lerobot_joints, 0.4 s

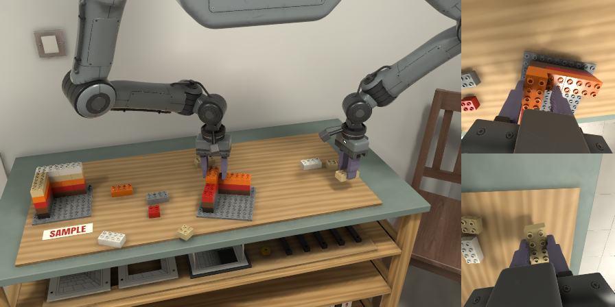R joints -38 53 -26 107 -25 -44 156, 104 -340 82, 0 0 -100, -99 -11 0, 31. L joints 9 23 -68 94 -51 -68 94, 195 48 90, 0 0 -100, -39 -92 0, 46. Torso joints 697. Base. Camera -861 287 787, 83 -23 -50, -27 -96 -1
{"right_j1.pos": -38.0, "right_j2.pos": 52.7, "right_j3.pos": -25.6, "right_j4.pos": 106.9, "right_j5.pos": -24.8, "right_j6.pos": -44.2, "right_j7.pos": 156.4, "right_grip.pos": 32, "left_j1.pos": 9.0, "left_j2.pos": 22.8, "left_j3.pos": -67.6, "left_j4.pos": 93.9, "left_j5.pos": -50.7, "left_j6.pos": -68.2, "left_j7.pos": 94.5, "left_grip.pos": 49, "t1.pos": 697.4, "forward.pos": 0.0, "left.pos": 0.0, "turn_left.pos": 0.0}

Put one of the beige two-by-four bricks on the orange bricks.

{"right_j1.pos": -28.5, "right_j2.pos": 51.5, "right_j3.pos": -34.8, "right_j4.pos": 117.0, "right_j5.pos": -32.9, "right_j6.pos": -57.5, "right_j7.pos": 133.9, "right_grip.pos": 0, "left_j1.pos": 6.8, "left_j2.pos": 22.2, "left_j3.pos": -63.5, "left_j4.pos": 96.3, "left_j5.pos": -55.9, "left_j6.pos": -70.9, "left_j7.pos": 96.4, "left_grip.pos": 49, "t1.pos": 698.0, "forward.pos": 0.0, "left.pos": 0.0, "turn_left.pos": 0.0}
